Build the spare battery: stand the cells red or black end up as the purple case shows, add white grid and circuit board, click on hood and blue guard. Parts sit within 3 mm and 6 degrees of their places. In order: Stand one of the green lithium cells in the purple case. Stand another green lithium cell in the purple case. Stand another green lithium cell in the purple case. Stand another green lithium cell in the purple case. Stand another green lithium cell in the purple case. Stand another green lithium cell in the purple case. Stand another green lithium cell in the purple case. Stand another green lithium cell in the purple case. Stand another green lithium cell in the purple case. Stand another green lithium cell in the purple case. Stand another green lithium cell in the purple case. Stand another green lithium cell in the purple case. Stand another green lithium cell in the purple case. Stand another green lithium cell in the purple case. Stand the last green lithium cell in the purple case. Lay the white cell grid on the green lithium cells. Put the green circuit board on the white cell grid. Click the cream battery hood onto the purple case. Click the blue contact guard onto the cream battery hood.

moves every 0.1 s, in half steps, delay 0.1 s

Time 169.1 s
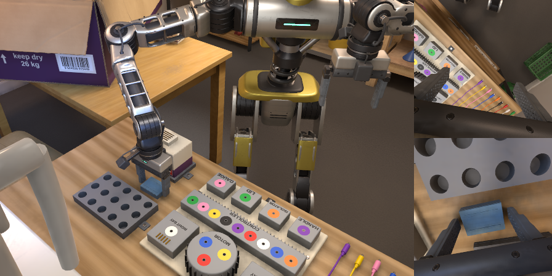C538 R462703442500600500419500559081e439618503 L583628437500600500600500493110e651584456

hold
R500498500500500500475
hold
hold
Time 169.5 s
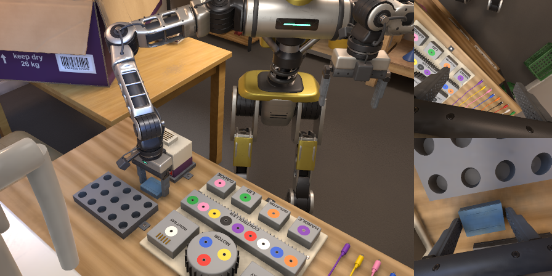C538 R462704442499600500419500559065e439618503 L583628437500600500600500493110e651584456

hold
R500496500
R500470500e496484505
R501438498e493476512
R500412500500502500500e490472522
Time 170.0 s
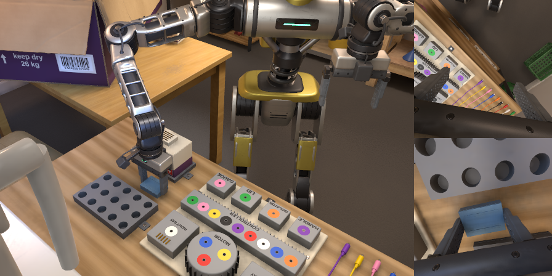C538 R462701442500600500419500559065e439617504 L583628437500600500600500493110e651584456

R501398503e490470522
R504392508500504500500
R506398519
R513422550503502499500
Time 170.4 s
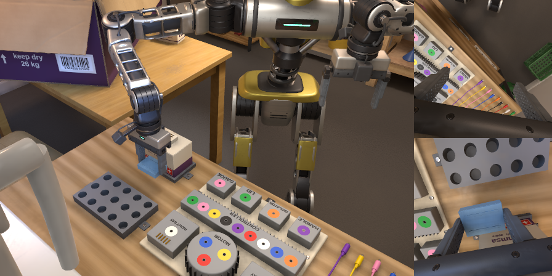C538 R462681443499600499420500560065e437611509 L583628437500600500600500493110e651584456

R522450579503502499500
R526478595500504500500
R525500599
R522522579
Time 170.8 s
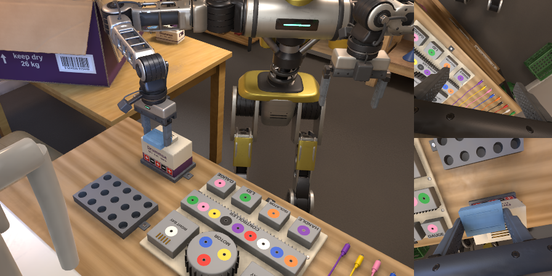C538 R466668457499600499421500562065e434608522 L583628437500600500600500493110e651584456

R515532551503502499500
R508524524
hold
hold
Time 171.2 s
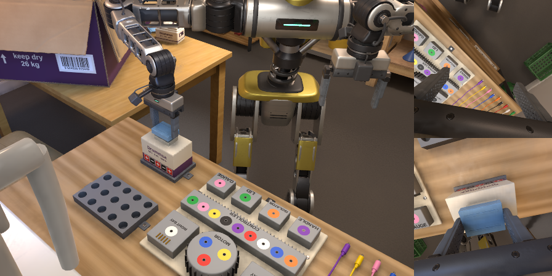C538 R470673469500600500422500563065e434608531 L583628437500600500600500493110e651584456

R500500500
R500502500
R498506499
R497512501497500501500
R500516500
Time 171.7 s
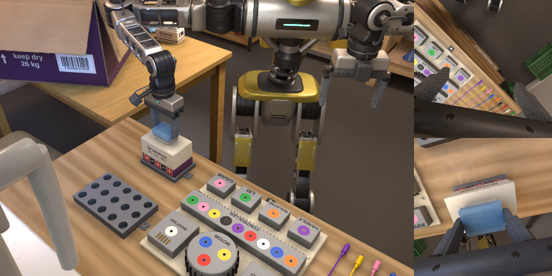C538 R470674469500600500422499563065e434608531 L583628437500600500600500493110e651584456

R500518500
R500518500
R500516500
R500516500
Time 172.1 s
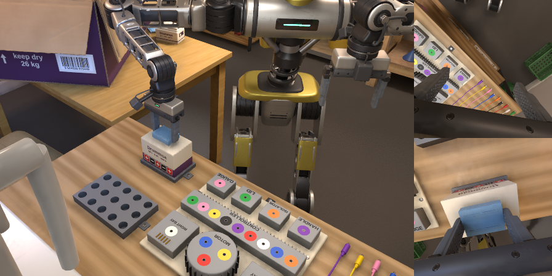C538 R470677469499600499422500563065e434608531 L583628437500600500600500493110e651584456

R500516500
R500522500
R500526500
R499526502
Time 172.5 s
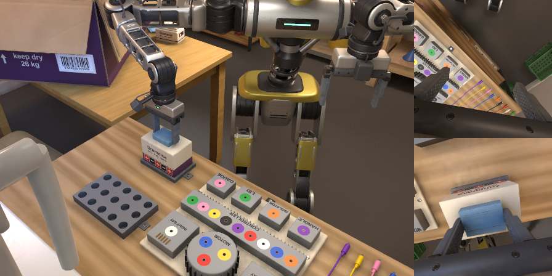C538 R470679469499600499422500563065e434608530 L583628437500600500600500493110e651584456

hold
hold
R499518502
R499510502
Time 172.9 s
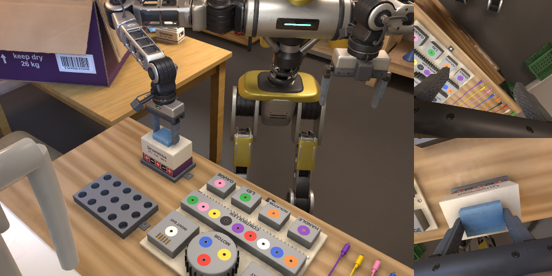C538 R470679469498600499422500563065e434608530 L583628437500600500600500493110e651584456

R499504502
R500498500
R500496500
hold
hold
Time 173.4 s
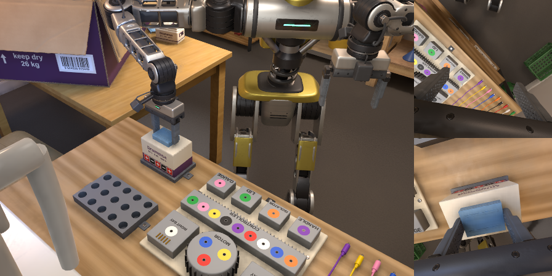C538 R470679469499600499422500563065e434608530 L583628437500600500600500493110e651584456

R500498500
R500500500501498498513
hold
hold
hold
